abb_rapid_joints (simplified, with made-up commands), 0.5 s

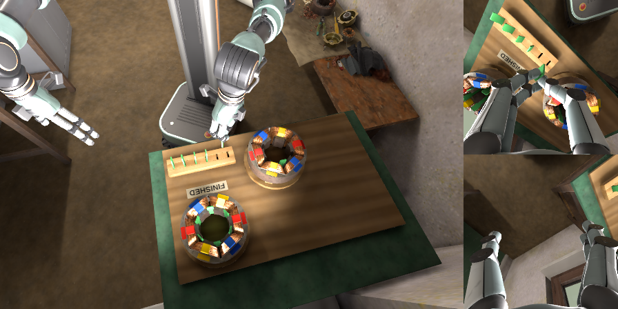R joints 53 -21 34 -13 -89 -72, 626 -19 220, 0 0 -100, 0 100 0, 126, tips 0 -75 146, 12 74 147, -12 74 147. L joints 10 27 93 34 -99 -16, 480 363 186, 6 -12 -99, -94 31 -10, 0, tips 0 4 145, 12 -8 146, -12 -3 146. Torso joints 822. Base. Camera 807 503 756, -43 -15 -89, -34 94 0
T_ROB_R: MoveAbsJ [52.5,-21.3,34.1,-12.8,-88.6,-72.4], v10, fine, tool0;
T_ROB_R: g_MoveTo 126.1;
T_ROB_R: Set_thumb [0.0,-74.9,145.6];
T_ROB_R: Set_index [11.5,73.7,146.7];
T_ROB_R: Set_middle [-11.5,73.7,146.7];
T_ROB_L: MoveAbsJ [10.0,27.1,93.4,34.0,-99.1,-15.8], v10, fine, tool0;
T_ROB_L: g_MoveTo 0.0;
T_ROB_L: Set_thumb [0.0,3.6,144.6];
T_ROB_L: Set_index [11.5,-8.3,146.0];
T_ROB_L: Set_middle [-11.5,-3.3,145.5];
Set_torso [821.7];
Set_base [0.0,0.0,0.0];

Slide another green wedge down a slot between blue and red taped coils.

T_ROB_R: MoveAbsJ [52.5,-21.3,34.1,-12.8,-88.6,-72.5], v10, fine, tool0;
T_ROB_R: Set_index [11.5,73.6,146.8];
T_ROB_R: Set_middle [-11.5,73.6,146.8];
T_ROB_L: MoveAbsJ [5.8,43.6,91.9,51.0,-95.4,-32.2], v200, fine, tool0;
T_ROB_L: g_MoveTo 0.3;
T_ROB_L: Set_thumb [0.0,-5.2,139.9];
T_ROB_L: Set_index [11.5,-0.2,142.6];
T_ROB_L: Set_middle [-11.5,2.7,142.9];
Set_base [0.0,0.1,0.0];
